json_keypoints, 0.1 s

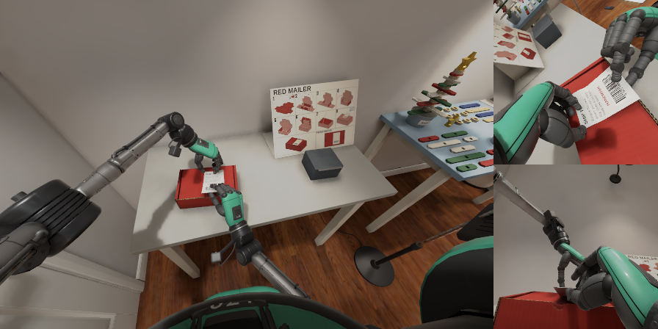R 439 54 99, 79 56 -23, 42 -23 88, 6, tips 15 31 124, 16 62 126, 6 44 74, -10 40 66, -21 39 60. L 546 69 85, -4 13 -99, -2 99 13, 27, tips 15 -28 124, 22 -71 126, 4 -68 126, -13 -67 122, -28 -68 109. Base. Head -8 46. Camera 98 -11 606, 66 -10 -75, -14 -99 1
{"right": {"points": [344.0, -14.0, 127.0, 433.7, 56.7, 87.7, 444.8, 50.5, 110.9], "thumb": [14.9, 31.2, 124.5], "index": [15.5, 61.7, 125.8], "middle": [6.0, 43.5, 74.0], "ring": [-9.8, 40.3, 66.2], "little": [-21.5, 39.2, 59.7]}, "left": {"points": [551.1, 54.3, 203.9, 545.4, 92.6, 88.0, 546.1, 46.2, 82.0], "thumb": [15.1, -27.8, 124.3], "index": [21.9, -70.9, 125.9], "middle": [3.9, -68.2, 125.6], "ring": [-12.7, -66.9, 121.6], "little": [-27.7, -68.3, 109.3]}, "base": [0.0, 0.0, 0.000], "head": [-0.140, 0.802]}

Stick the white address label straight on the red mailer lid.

{"right": {"points": [338.4, -13.8, 126.9, 428.1, 56.9, 88.4, 438.3, 51.4, 109.4], "thumb": [20.5, 33.8, 123.7], "index": [15.4, 61.8, 125.7], "middle": [5.9, 43.4, 73.9], "ring": [-9.8, 40.2, 66.0], "little": [-21.1, 39.3, 59.1]}, "left": {"points": [551.4, 55.2, 192.5, 544.5, 98.7, 77.7, 545.4, 46.1, 70.0], "thumb": [15.3, -27.6, 124.6], "index": [21.0, -73.7, 126.9], "middle": [3.4, -76.7, 128.7], "little": [-27.7, -68.1, 109.2]}, "base": [-0.1, 0.2, 0.000]}
